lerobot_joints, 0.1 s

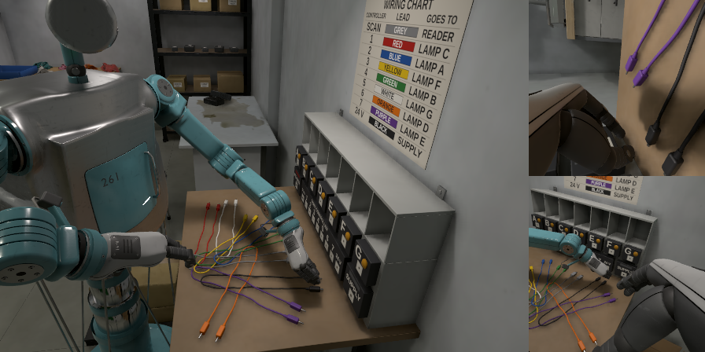R joints 69 83 -64 129 111 -46 10, 362 -199 295, -24 46 -85, 82 57 8, 96, tips 15 -12 123, 21 106 124, 4 106 125. L joints 38 26 -48 83 30 -37 -42, 598 134 53, 63 21 -75, -32 95 -1, 5, tips 16 -32 123, 16 -60 124, 6 -43 73. Torso joints 356. Base. Camera 683 -537 692, -30 84 -46, 93 36 3
{"right_j1.pos": 69.0, "right_j2.pos": 82.7, "right_j3.pos": -64.4, "right_j4.pos": 128.7, "right_j5.pos": 111.2, "right_j6.pos": -45.7, "right_j7.pos": 10.3, "right_grip.pos": 100, "right_thumb_x.pos": 15.1, "right_thumb_y.pos": -12.0, "right_thumb_z.pos": 123.1, "right_index_x.pos": 21.2, "right_index_y.pos": 105.6, "right_index_z.pos": 124.3, "right_middle_x.pos": 4.1, "right_middle_y.pos": 106.3, "right_middle_z.pos": 125.3, "left_j1.pos": 38.2, "left_j2.pos": 25.8, "left_j3.pos": -48.4, "left_j4.pos": 83.2, "left_j5.pos": 29.7, "left_j6.pos": -37.0, "left_j7.pos": -42.0, "left_grip.pos": 5, "left_thumb_x.pos": 15.8, "left_thumb_y.pos": -31.8, "left_thumb_z.pos": 123.3, "left_index_x.pos": 16.0, "left_index_y.pos": -60.0, "left_index_z.pos": 124.1, "left_middle_x.pos": 6.2, "left_middle_y.pos": -43.4, "left_middle_z.pos": 73.2, "t1.pos": 356.4, "forward.pos": 0.0, "left.pos": 0.0, "turn_left.pos": 0.0}

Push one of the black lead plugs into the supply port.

{"right_j1.pos": 69.0, "right_j2.pos": 82.7, "right_j3.pos": -64.4, "right_j4.pos": 128.7, "right_j5.pos": 111.2, "right_j6.pos": -45.7, "right_j7.pos": 10.3, "right_grip.pos": 100, "right_thumb_x.pos": 15.0, "right_thumb_y.pos": -12.0, "right_thumb_z.pos": 123.1, "right_index_x.pos": 21.2, "right_index_y.pos": 105.6, "right_index_z.pos": 124.3, "right_middle_x.pos": 4.0, "right_middle_y.pos": 106.3, "right_middle_z.pos": 125.3, "left_j1.pos": 38.0, "left_j2.pos": 25.9, "left_j3.pos": -48.4, "left_j4.pos": 83.1, "left_j5.pos": 29.7, "left_j6.pos": -36.7, "left_j7.pos": -42.0, "left_grip.pos": 14, "left_thumb_x.pos": 14.8, "left_thumb_y.pos": -26.2, "left_thumb_z.pos": 124.5, "left_index_x.pos": 15.0, "left_index_y.pos": -67.0, "left_index_z.pos": 125.6, "left_middle_x.pos": 5.7, "left_middle_y.pos": -43.5, "left_middle_z.pos": 74.7, "t1.pos": 356.4, "forward.pos": 0.0, "left.pos": 0.0, "turn_left.pos": 0.0}
